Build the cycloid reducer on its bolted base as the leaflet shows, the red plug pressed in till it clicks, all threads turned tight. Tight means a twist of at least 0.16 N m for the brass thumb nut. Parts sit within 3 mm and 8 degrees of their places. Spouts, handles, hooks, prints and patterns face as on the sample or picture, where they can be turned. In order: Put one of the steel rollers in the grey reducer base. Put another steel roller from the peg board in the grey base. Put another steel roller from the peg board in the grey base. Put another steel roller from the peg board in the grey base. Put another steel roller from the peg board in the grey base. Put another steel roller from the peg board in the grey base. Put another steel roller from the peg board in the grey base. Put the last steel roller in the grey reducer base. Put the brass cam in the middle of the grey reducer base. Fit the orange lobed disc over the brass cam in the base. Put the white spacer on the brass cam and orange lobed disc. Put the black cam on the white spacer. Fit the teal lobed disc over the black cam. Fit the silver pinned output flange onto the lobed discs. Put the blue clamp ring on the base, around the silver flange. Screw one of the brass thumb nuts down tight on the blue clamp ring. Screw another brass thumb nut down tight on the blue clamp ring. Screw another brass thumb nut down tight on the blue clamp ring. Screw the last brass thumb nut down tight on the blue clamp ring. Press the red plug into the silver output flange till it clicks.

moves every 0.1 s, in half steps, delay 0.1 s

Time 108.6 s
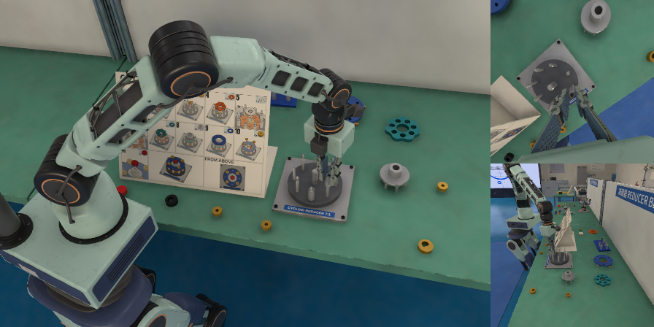C547 R531728448504600506578500438015e467608405

R502500497
hold
R498498499
hold
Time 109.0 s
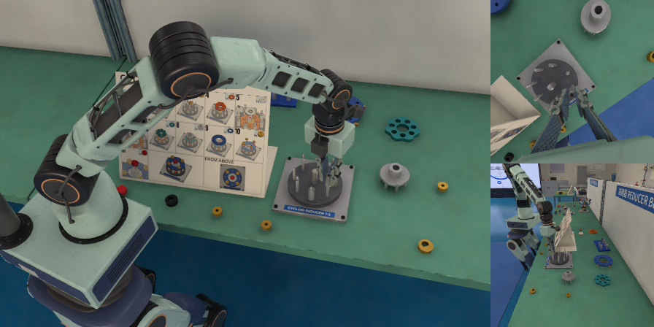C547 R531728448504600506578501438015e467608405

R499500502
hold
R502502501
hold
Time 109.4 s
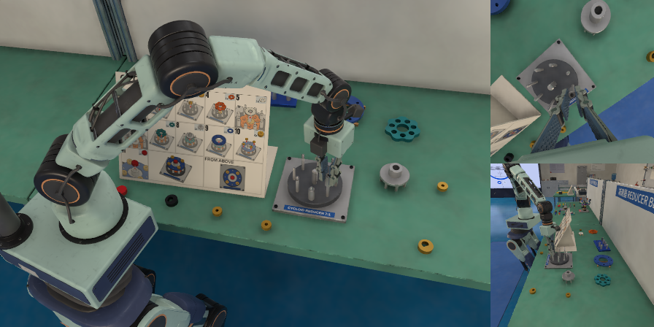C547 R531728448505600506578500438015e467608405

hold
hold
R500516500
R500532500
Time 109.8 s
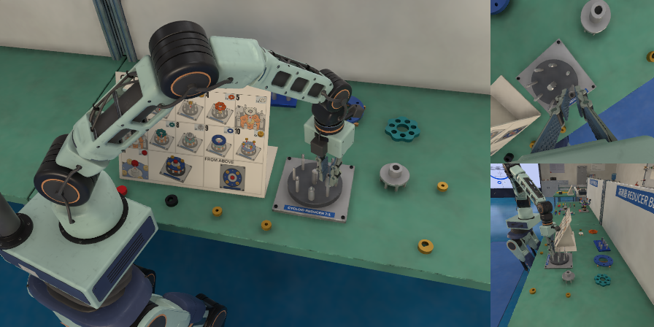C547 R531728448504600506578500438015e467608405

R502546501
R500546500
R502536501
R502522501
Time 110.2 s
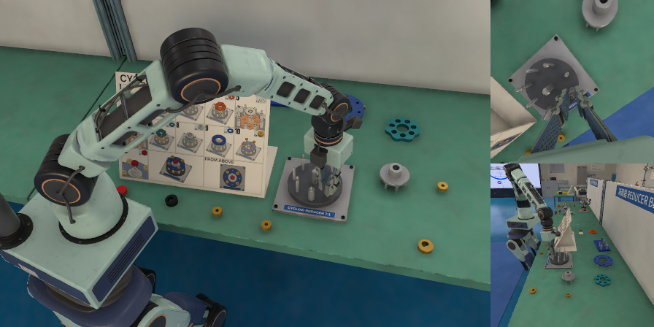C547 R531737448504600506578501438015e471612406

hold
hold
R500500500
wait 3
R500500500500500500510
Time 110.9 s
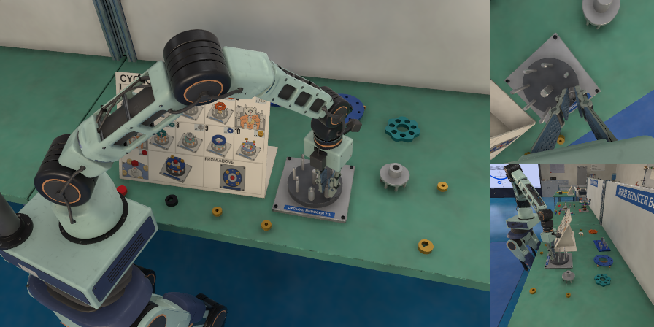C547 R531739448505600506578500438015e472613406

hold
hold
hold
R500492500
